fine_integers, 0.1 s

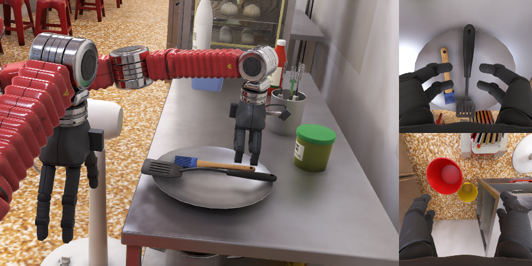R 448 -200 901, 0 0 -100, 0 100 0, 126, tips 18 -74 147, 18 74 147, -18 74 147, -18 -74 147. L 752 181 818, -1 0 -100, 0 -100 0, 44, tips 18 30 131, 18 -30 131, -18 -30 131, -18 30 131. Camera 650 -810 1331, -1 91 -42, 99 5 9
44831,-20007,90104,-21,31414,21,12610,1842,-7384,14667,1842,7366,14673,-1842,7366,14673,-1842,-7366,14673,75168,18100,81765,31390,34,-101,4389,1842,3016,13059,1842,-2973,13063,-1842,-2997,13077,-1842,2997,13091

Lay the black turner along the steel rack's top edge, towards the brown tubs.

44831,-20015,90105,-21,31419,36,12610,1842,-7381,14669,1842,7362,14674,-1842,7362,14674,-1842,-7362,14674,76419,17485,79600,31408,35,7,4350,1842,2985,13136,1842,-2965,13053,-1842,-2987,13098,-1842,3010,13111
